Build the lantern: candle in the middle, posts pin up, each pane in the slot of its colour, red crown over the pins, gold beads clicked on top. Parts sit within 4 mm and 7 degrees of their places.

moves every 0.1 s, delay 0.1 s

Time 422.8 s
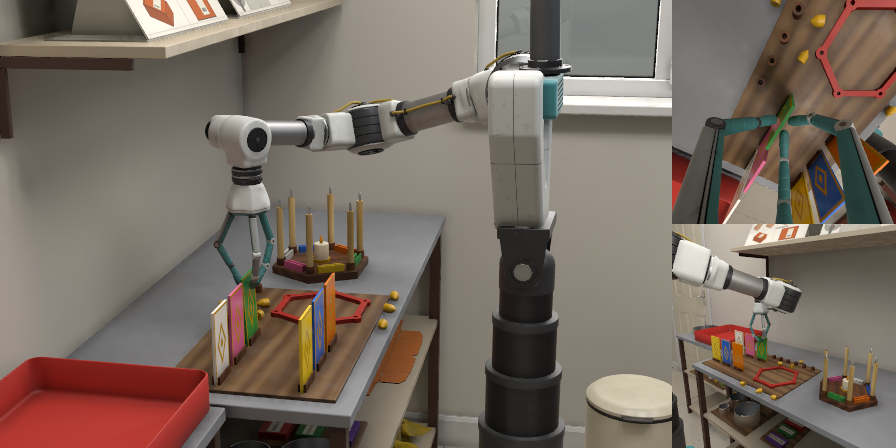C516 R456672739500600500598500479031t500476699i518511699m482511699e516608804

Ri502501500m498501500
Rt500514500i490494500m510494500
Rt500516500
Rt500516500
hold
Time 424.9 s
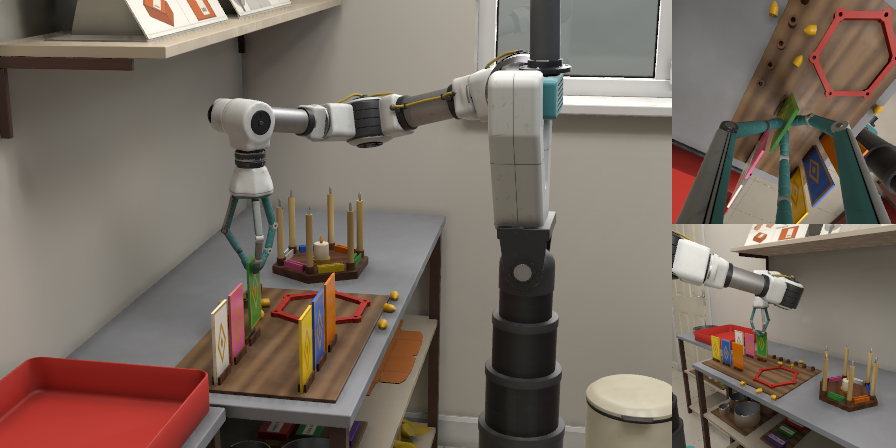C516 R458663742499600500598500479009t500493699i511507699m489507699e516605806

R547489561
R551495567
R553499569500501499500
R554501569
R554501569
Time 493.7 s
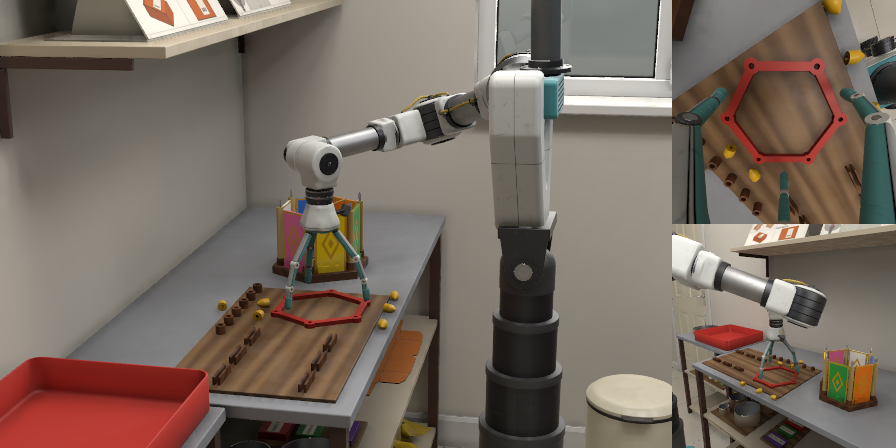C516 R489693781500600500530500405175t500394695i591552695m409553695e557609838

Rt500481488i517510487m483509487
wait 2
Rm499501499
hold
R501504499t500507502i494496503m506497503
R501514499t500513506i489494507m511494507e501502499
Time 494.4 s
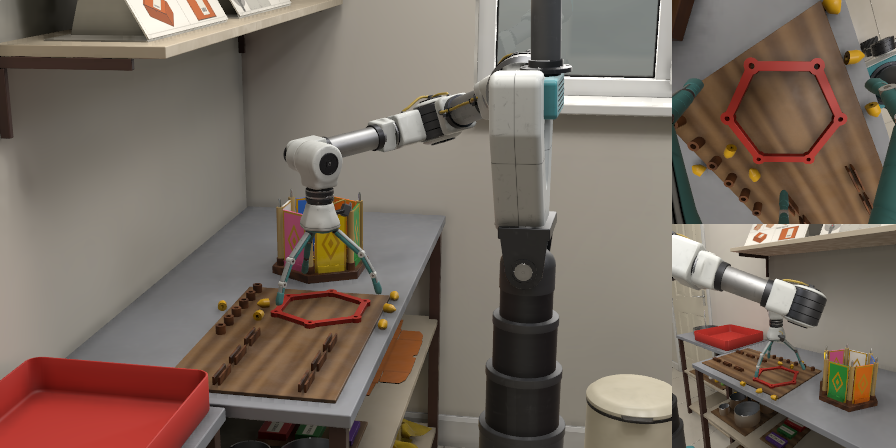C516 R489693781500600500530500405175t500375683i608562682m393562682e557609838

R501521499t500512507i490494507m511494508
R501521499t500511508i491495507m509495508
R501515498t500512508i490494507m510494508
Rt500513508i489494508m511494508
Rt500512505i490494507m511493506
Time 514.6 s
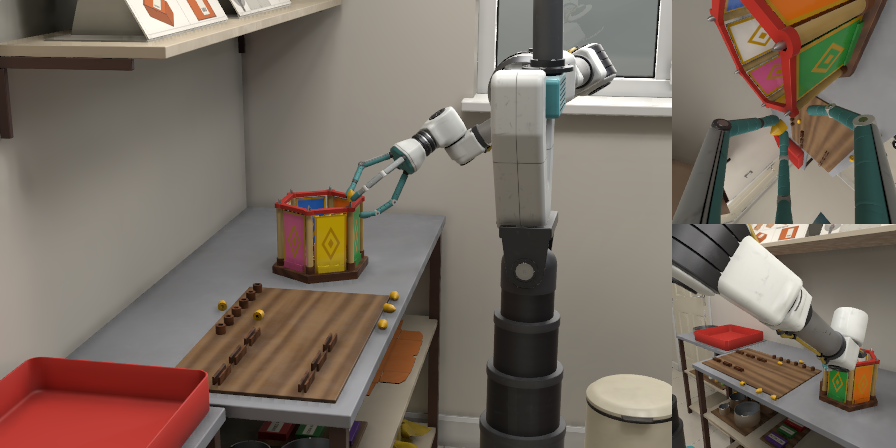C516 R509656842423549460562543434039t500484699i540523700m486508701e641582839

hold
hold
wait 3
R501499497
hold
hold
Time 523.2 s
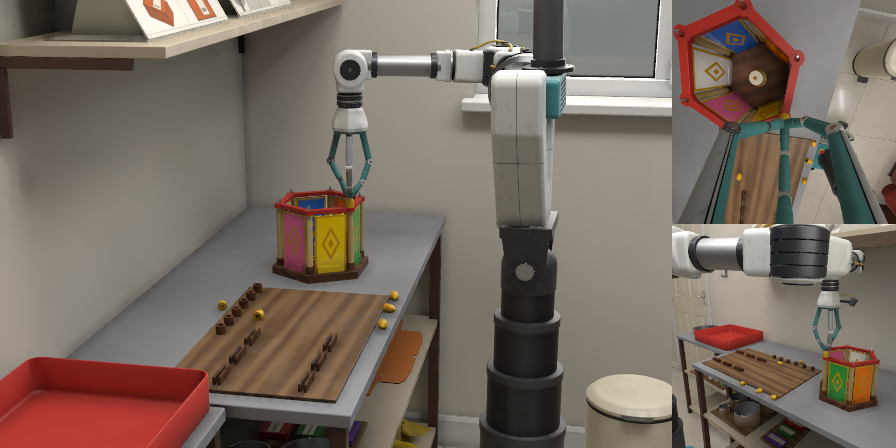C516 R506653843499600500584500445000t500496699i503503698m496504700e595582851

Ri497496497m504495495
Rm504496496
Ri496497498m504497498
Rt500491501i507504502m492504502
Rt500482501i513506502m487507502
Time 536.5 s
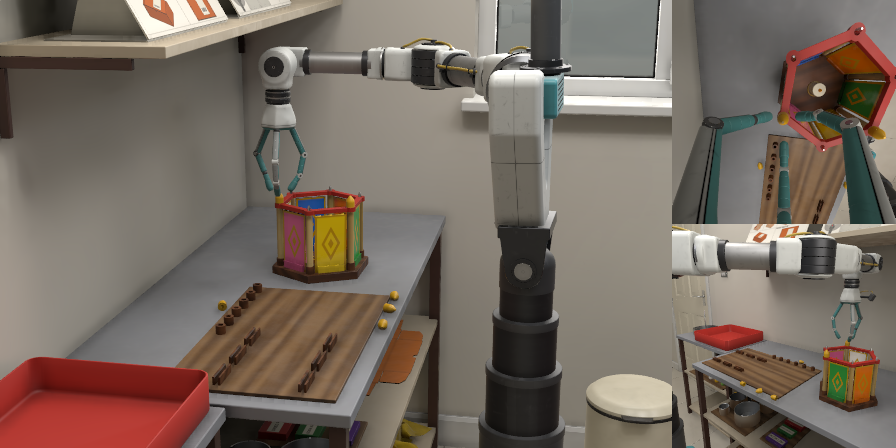C516 R465652853499600500582501443047t500473700i523513700m469518700e555579843

Rt500518499i481489497m519489498
Rt500511499i491495498m518489496
Rt500507499
hold
Rm506497498
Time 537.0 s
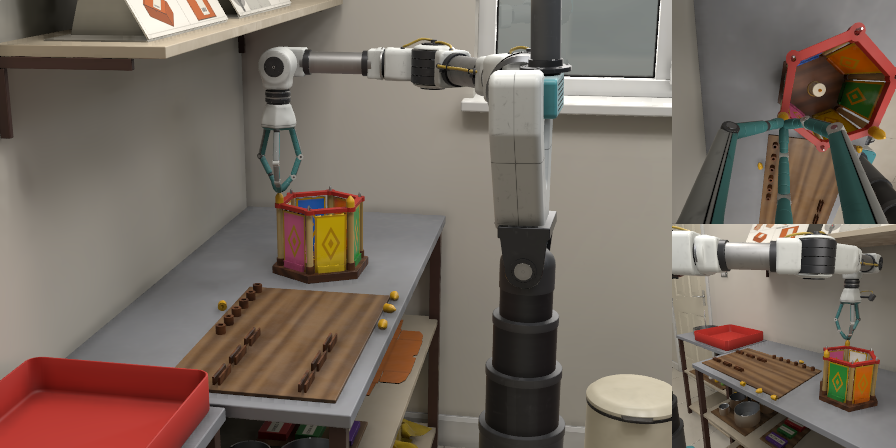C516 R465652853499600500582501443000t500494699i504503697m494503698e555579843

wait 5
R500498498
hold
hold
R501503500500501499500
R501508500
R501514500
R501515499500500500500t500505498
R501516500t500507498i493495498m508496497
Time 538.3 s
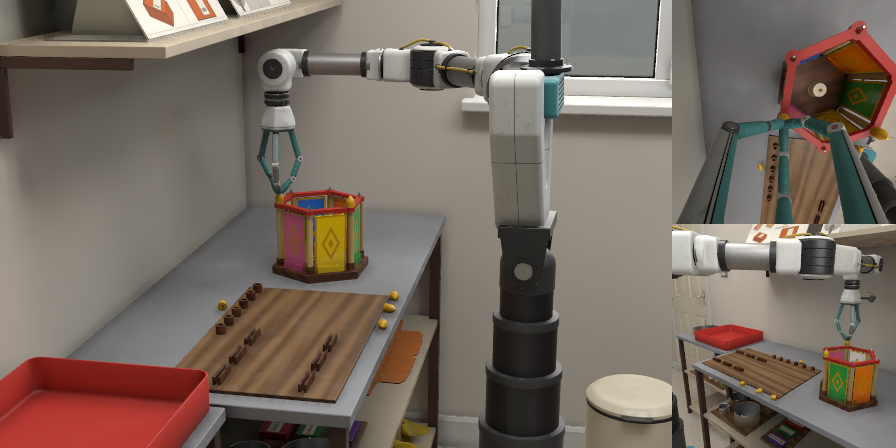C516 R464653853499600500581500442000t500495698i504503697m495502697e554580843

R501514500t500509497i489492497m512494496
R501507501t500512496i486490496m515492494e500500500
R502500501t500515495i484488496m519490492
R502498501t500517494m522489490
Rt500520493i482487494m518491493
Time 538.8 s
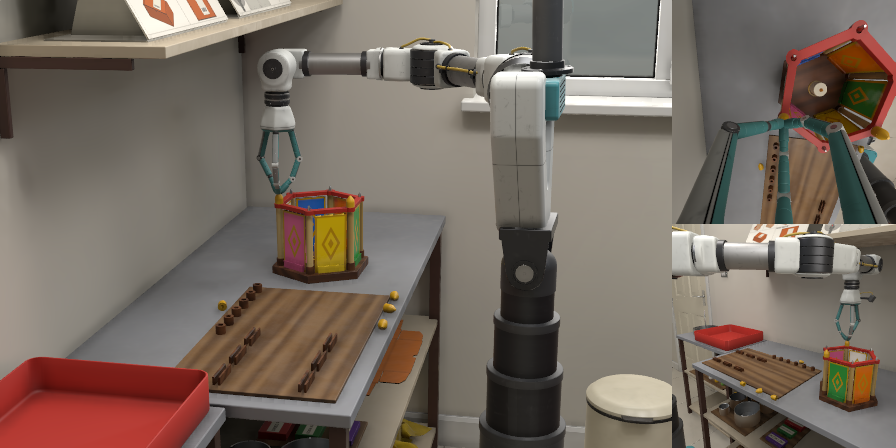C516 R464653854500600500581500442000t500495699i504502698m496502697e553579843

Rt500510497i490493496m508495497
Rt500505498i494496497m505497498
Rt500504498i496497497m505497498
Rt500503498m505497497
Rt500493500i506503501m496503501
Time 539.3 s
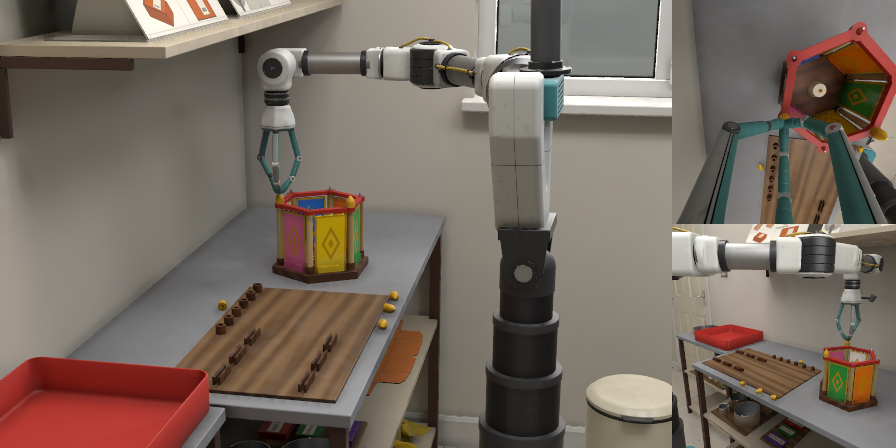C516 R465653854500600500581500442000t500495699i504503698m495503698e554578843

R501499498t500488500i510506501m491505501
R501498498t500483501i515509501m487508501
R501496498t500489501i510506501
R501495498t500496500i505502500m495503500
R501494499
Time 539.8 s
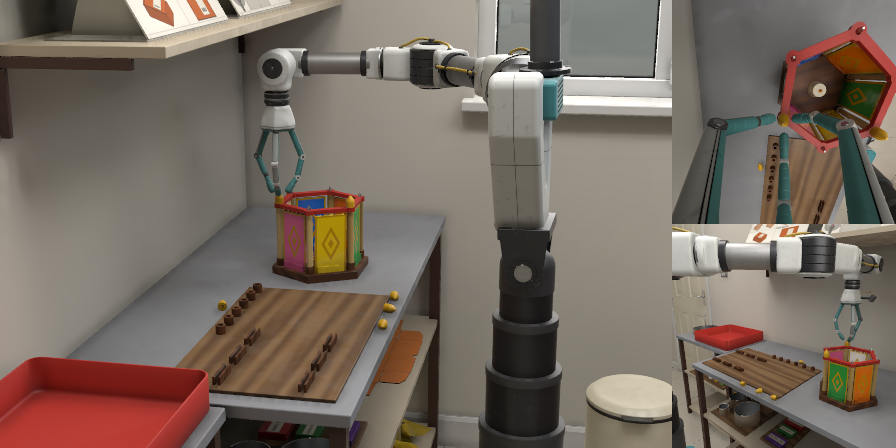C516 R465653854500600500582500442029t500479700i518511700m482510699e554578843

R501490498
R502484497
R506483489500503500500
R513488477500507500500
R522499461500512500500
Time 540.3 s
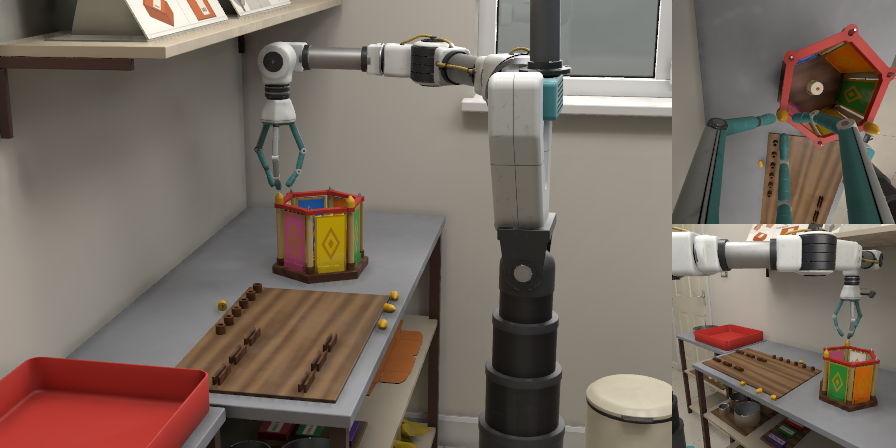C516 R465648852500600500581500441029t500479699i518510699m482511699e554577843

R532512445500516500500
R538523434500520500500
R542530429500521500500
R544533428499522500500
R547534429499523500500
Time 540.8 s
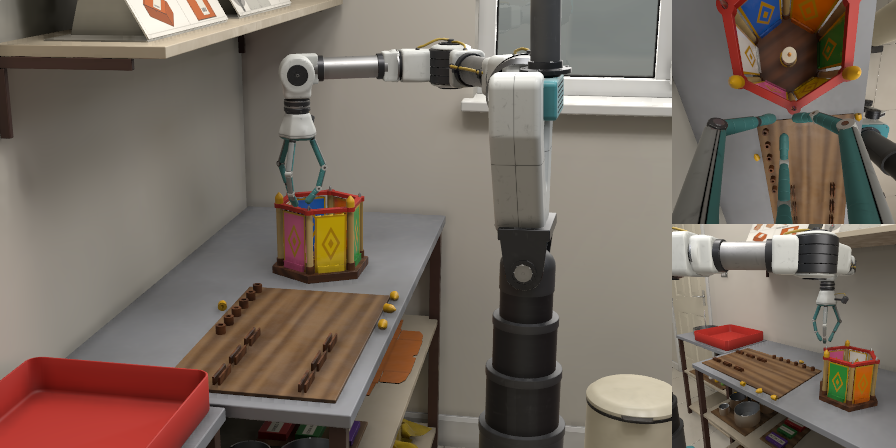C516 R478655830500600501564501423029t500479699i518510699m482511699e565579847

R551535432499523499500e522511505
R554535435499523499500e522509505
R559535439499523499500e521508504
R562535442499523500500
R562536447499523500500
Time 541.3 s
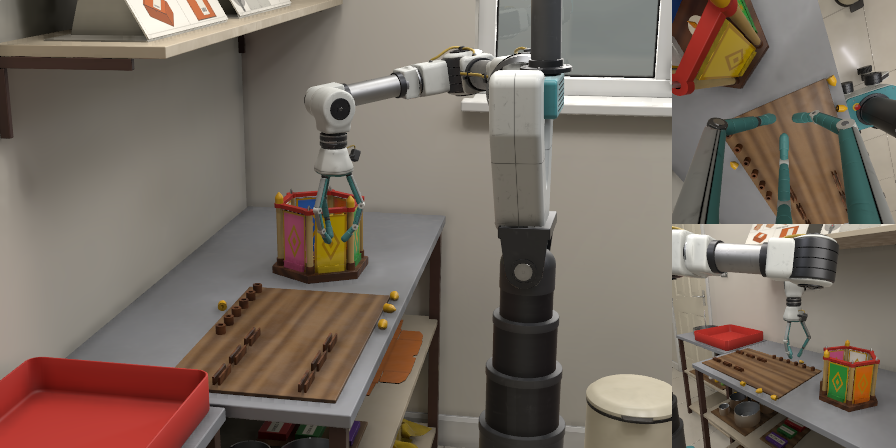C516 R499670804500600501537501407029t500479699i518510699m482511699e573583849

R560538450499523500500
R555540455499521499500
R550540460499518499500
R542538468499513499500
R532535476500509500500
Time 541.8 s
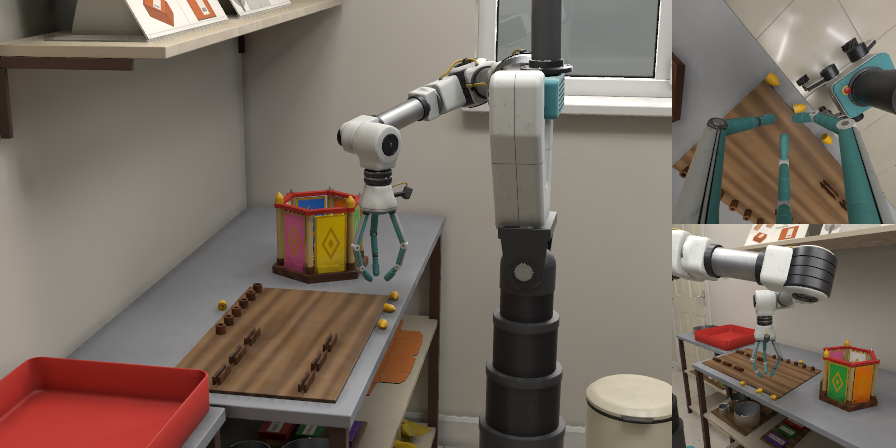C516 R524688784500600500507500400029t500479699i518510699m482511699e578591849

R521527485500505500500
R511516492
hold
hold
hold
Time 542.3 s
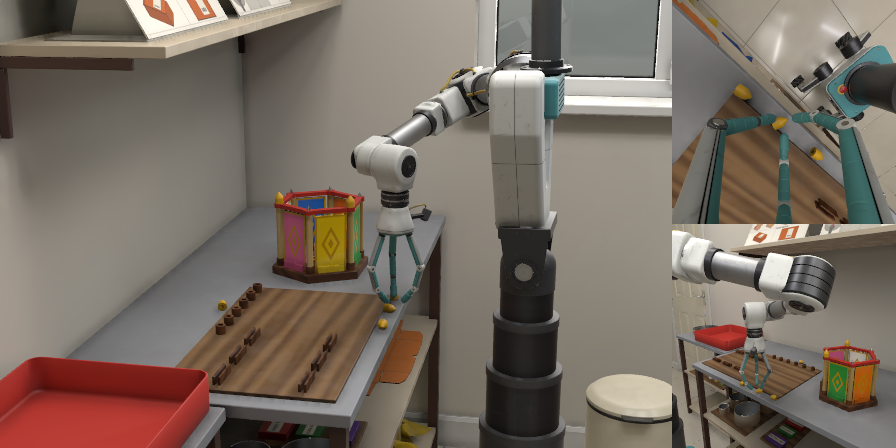C516 R529695780500600500503500400029t500479699i518510699m482511699e578595849

hold
R500499499
hold
R499500499
R499500499
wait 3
R500511498500499500500e499499501
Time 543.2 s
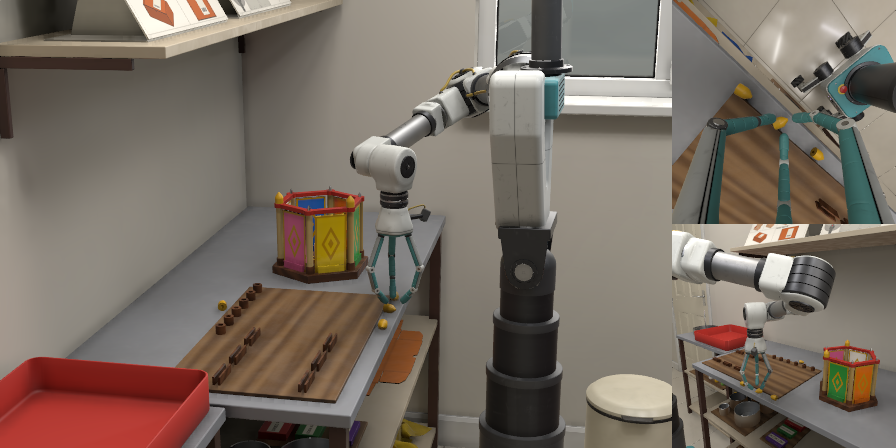C516 R529695781500600500503500400029t500479699i518510699m482511699e578595849

R500520497500498500500e496505498
R500520498e496505498
R501512498
hold
hold
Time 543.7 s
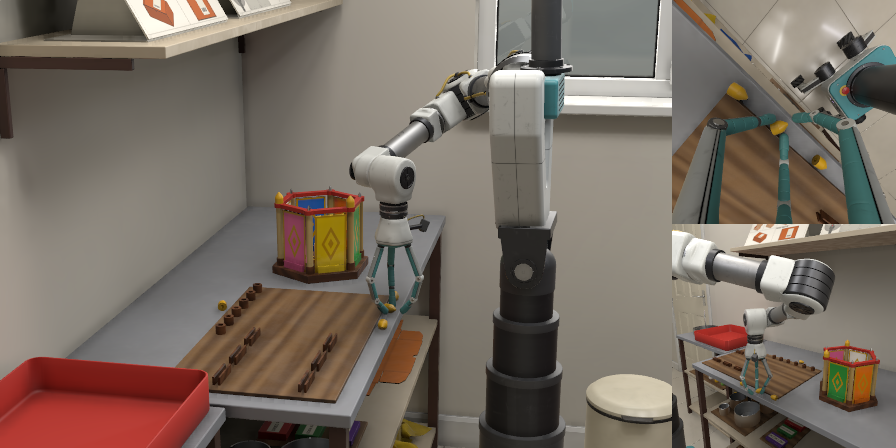C516 R529701780500600500505500400029t500479699i518510699m482511699e576596848

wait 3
R501499499
hold
hold
Rt500505500m505497500
hold
hold
Rt500503500m503498500
Rt500504500m504497500
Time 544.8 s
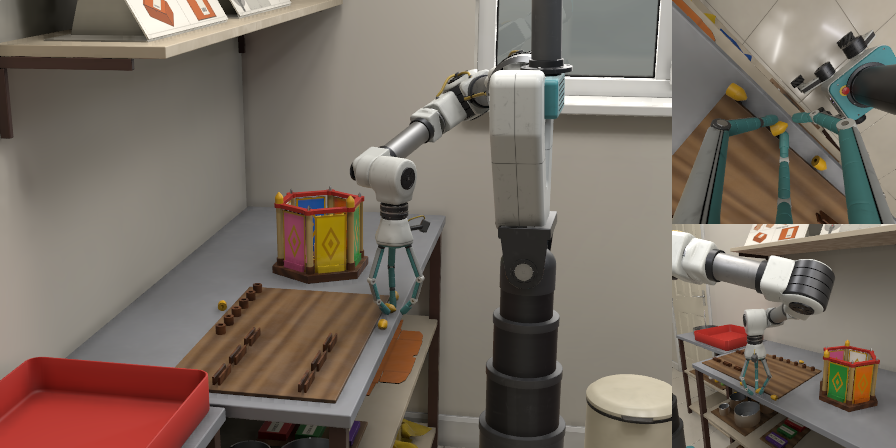C516 R529701780500600500505500400024t500483699i518510699m485509699e576597848

Rt500505500m505495500
Rt500505500m506494499
Rt500505499m506493498
Rm506492497
hold
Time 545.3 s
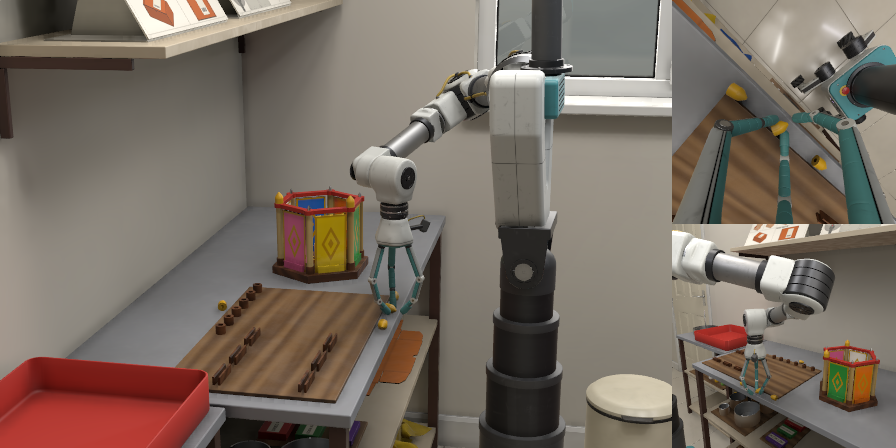C516 R529701780500600500505500400022t500484701i518510699m486509701e576597848

hold
R501490499
R499480500501498500500
R492473503503494498500
R482472507506487495500
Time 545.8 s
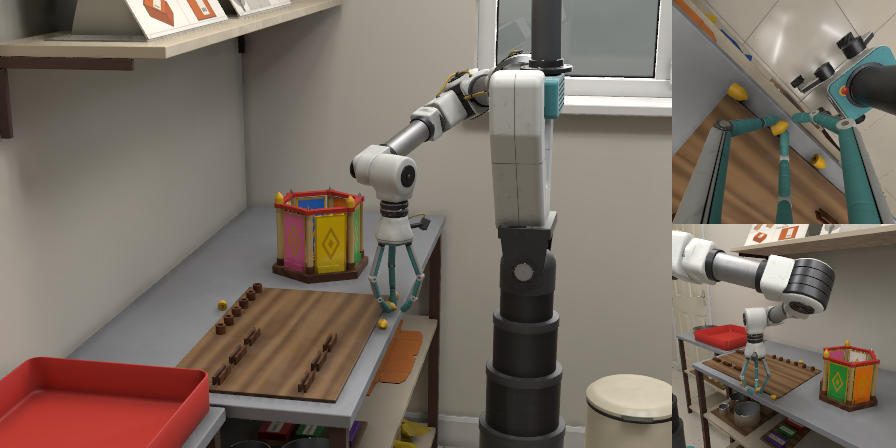C516 R529699780500600500505500400022t500484701i518510699m487509700e576596848

R468477514511476489500
R456483520515465482500
R445491526517456475500e417496470
R438497530517451470500e411497459
R434502532514450465500e411497449
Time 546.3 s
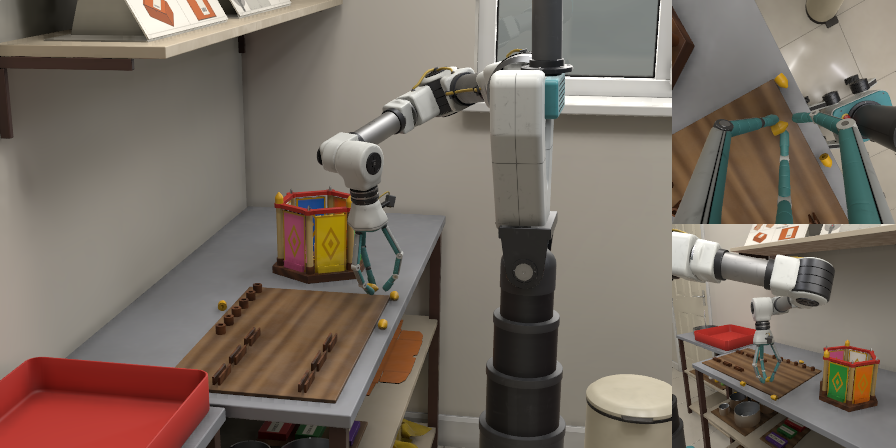C516 R515691789517596520546510412022t500484701i518510699m487509700e550593840

R434505533512451462500
R436506532509455460500
R440507531507459460500
R449505527505467464500
R461506521503475470500
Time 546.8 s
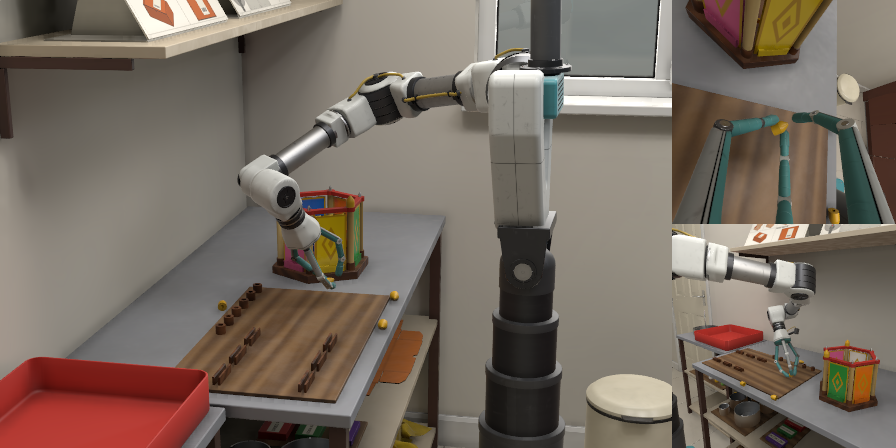C516 R492692803540578549587485453022t500484701i518510699m487509700e524595819

R476509514502484481500
R489514507
R497514502
R500511500
R499506498
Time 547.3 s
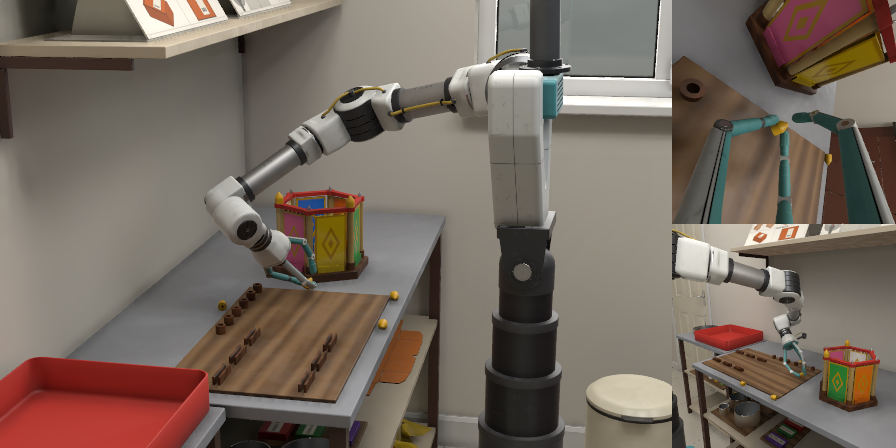C516 R482695810547564561588461473022t500484701i518510699m487509700e513600803

R498503496
R498501495
hold
hold
hold
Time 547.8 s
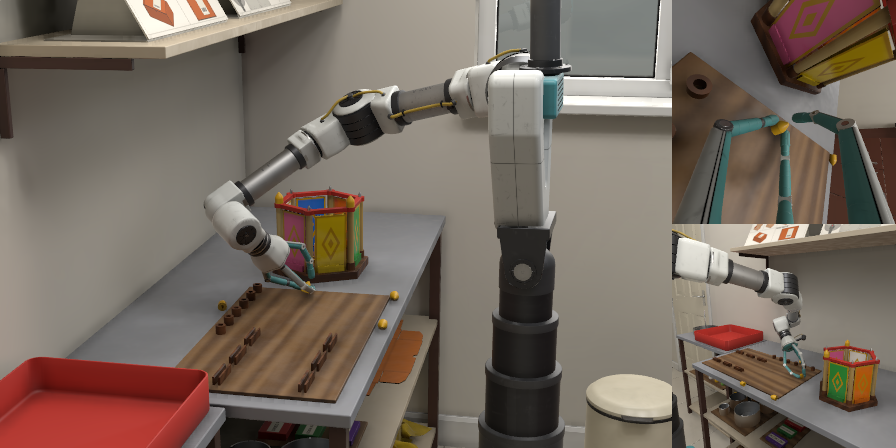C516 R481697809546564561588462473022t500484701i518510699m488509700e512601802

hold
R501499498t500500499m499499500
R500499497t500501500m500500501
Rt500499500i501501500m499500500
R500499498499500501500t500499500i502501500m499500500
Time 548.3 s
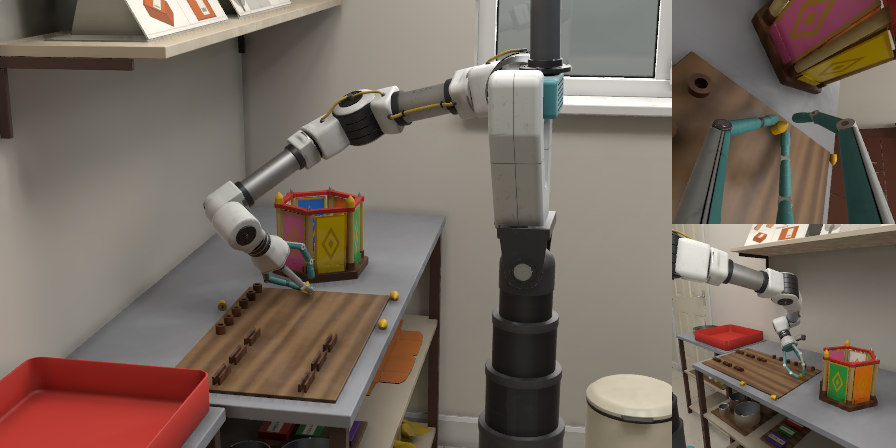C516 R481697809546564561588462473023t500483701i518510699m487510701e512601801

R501498500493500505500t500498500i503502500m498501499
R502496502486500511500t500497500i503502500m497501500
R503495503479500516500t500491500i507504500m492504500
R504494503476500519500t500491499i507504500m491504500
R504495503474500519500i504502500m493502499
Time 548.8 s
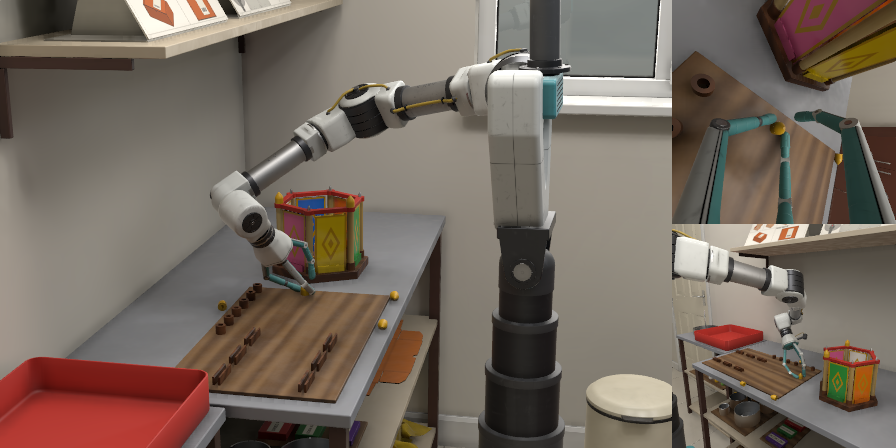C516 R481698809538578550593469479037t500476701i525514700m482513700e521596816

R504496502474500519500i499500500
R504497503474501519500i497499500
R504498503474501520500i497498500
R504499503475501519500t500501500i498499500
R503500503477500518500
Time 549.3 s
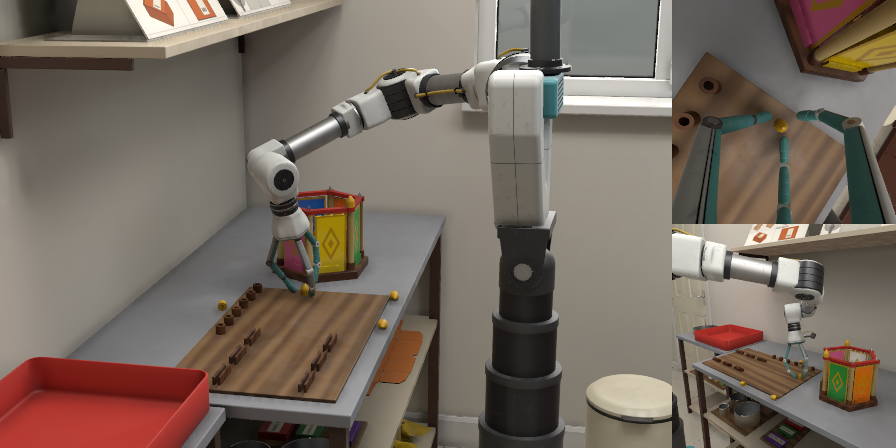C516 R480699808514597518598489486043t500472700i524514699m477514699e545593837

R502499502484500513500
R501499501491500507500
hold
hold
hold
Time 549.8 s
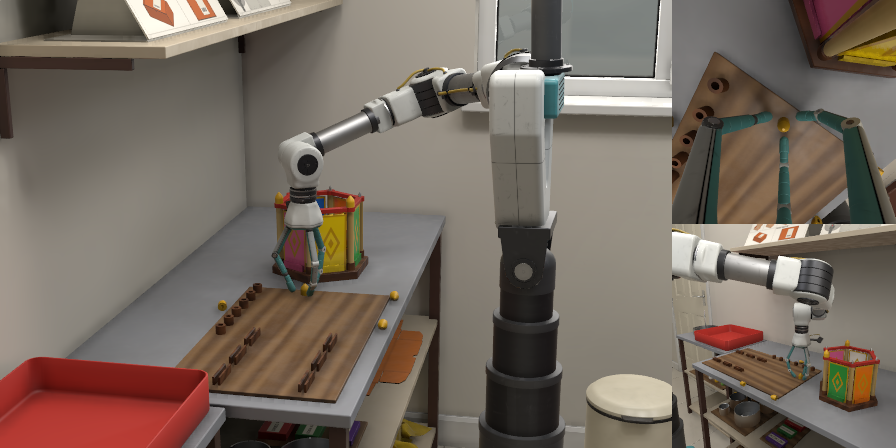C516 R480699808500600500599500487042t500473700i524514699m477514699e556594842

hold
R502499499t500506500i495497500m504497500
R502499498t500511500i490494500m509495500
Rt500512500i490494500m510494500
Rt500511500i490494500m510494500
Rt500505500i496497500m504498500
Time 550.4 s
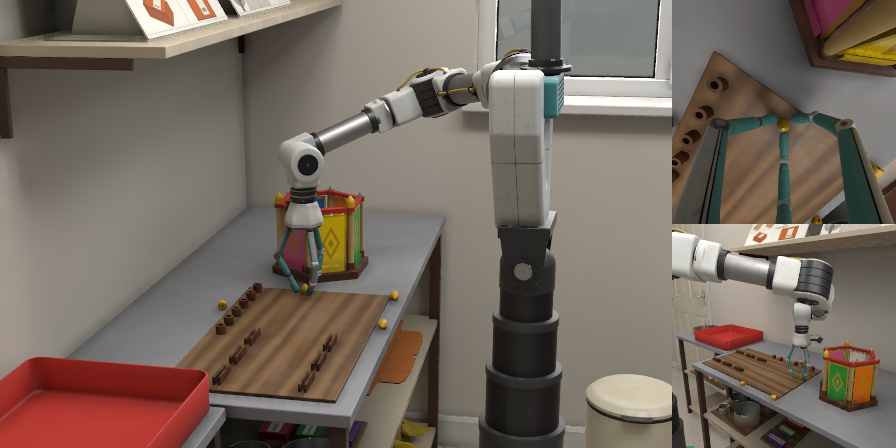C516 R480699807500600500599500487019t500485700i514508700m486508699e556594842

Rt500501499i498499499m501499499
Rt500505498i493496497m507496497
R501496499t500510496i487492494m513492495
R501486499t500513496i485491494m516491494
R501471499
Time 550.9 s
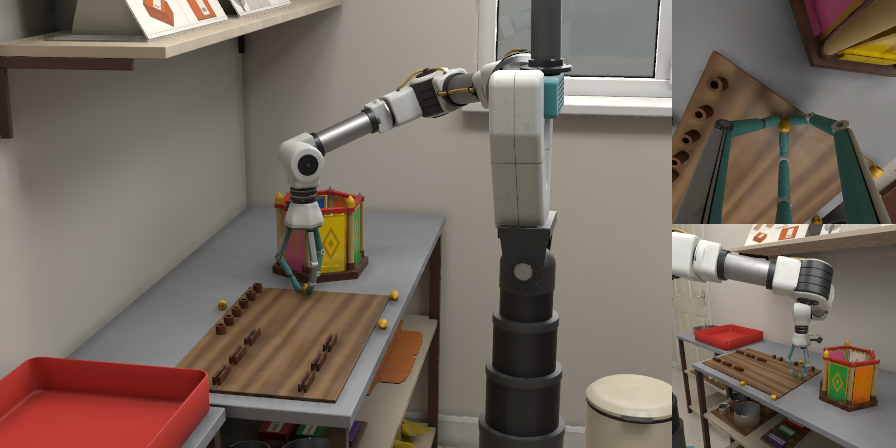C516 R480699807500600500599500487015t500487699i512507699m487507699e556594842

R500450499
R500434499t500511496i485491494e510473508
R502424501e511469508
R504422505
R509429516
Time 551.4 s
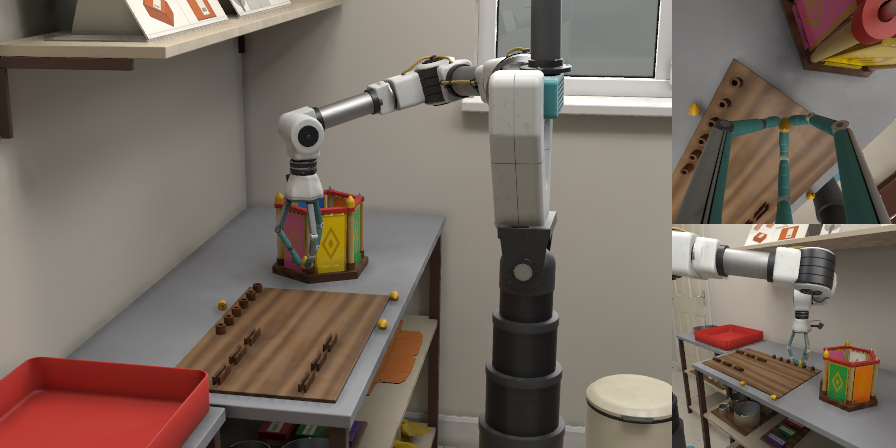C516 R480680808500600500599500487014t500488699i512507699m488507699e559586845

R515439530
R523454547
R529465560
R532477570
R531484576
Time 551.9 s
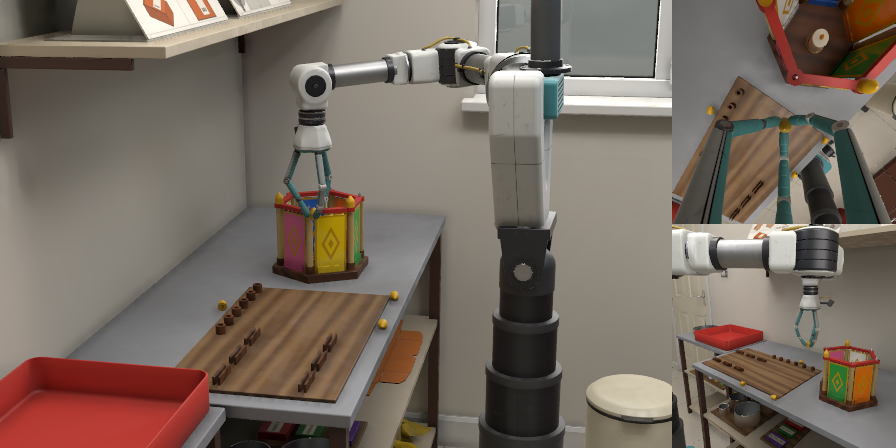C516 R486657821500600500599500487014t500488699i512507699m488507699e571578849

R525488580
R519489582e525496503
R511490583
R504490583
R499493580
